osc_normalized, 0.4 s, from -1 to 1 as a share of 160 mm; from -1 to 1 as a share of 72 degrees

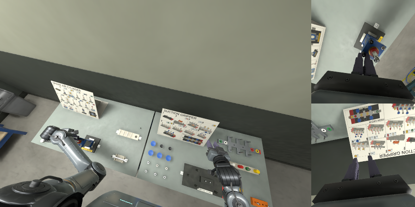R 363 -300 314, 71 0 -71, 0 100 -1, 30. L 169 626 170, 0 0 -100, -96 -28 0, 9. Base. Head 15 64. Camera 220 16 991, 42 11 -90, 26 -97 0

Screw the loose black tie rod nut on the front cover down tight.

[0.000, 0.000, 0.000, 0.000, 0.000, 0.000, 0.37, 0.050, -0.013, -0.001, 0.000, 0.001, -0.714, 0.86, 0.000, 0.000, 0.000, 0.000, 0.000]
